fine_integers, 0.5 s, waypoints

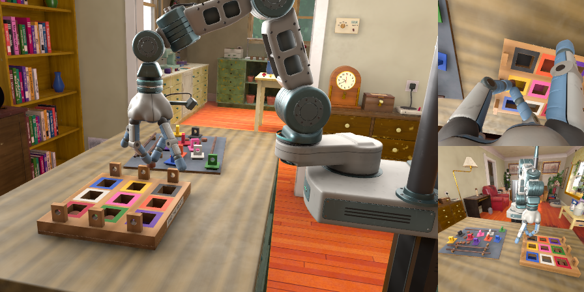R 557 178 104, 0 0 -100, 52 86 0, 0, tips 0 -10 157, 113 0 147, 0 9 157, -113 0 147. Base. Camera 230 978 396, 19 -94 -29, -98 -21 4
55696,17811,10368,8423,30250,-25,0,0,-996,15738,11320,0,14721,0,903,15698,-11318,0,14722,0,0,0

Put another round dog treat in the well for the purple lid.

50810,33059,9148,8688,30188,-48,0,0,-711,15547,11312,0,14727,0,437,15477,-11308,0,14730,18,0,5
